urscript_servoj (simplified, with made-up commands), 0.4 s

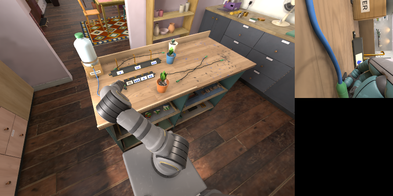R joints -43 52 -39 93 -72 12 76, 630 28 3, 19 -56 -80, 98 16 12, 12, tips 14 22 91, 14 57 92, 5 37 63. Torso joints 527. Base. Head -25 52. Camera 7 128 632, 56 -26 -79, -42 -91 0
servoj([-0.7538, 0.9109, -0.6811, 1.6184, -1.2603, 0.2068, 1.3227])
rq_move(217)
set_thumb([0.014, 0.022, 0.091])
set_index([0.014, 0.057, 0.092])
set_middle([0.005, 0.037, 0.063])
set_torso([0.527])
set_base([0.000, 0.000, 0.0000])
set_head([-0.4378, 0.9092])

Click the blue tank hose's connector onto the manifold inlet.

servoj([-0.7590, 0.9179, -0.6893, 1.6180, -1.2645, 0.2008, 1.3358])
rq_move(240)
set_thumb([0.015, 0.027, 0.090])
set_index([0.015, 0.052, 0.092])
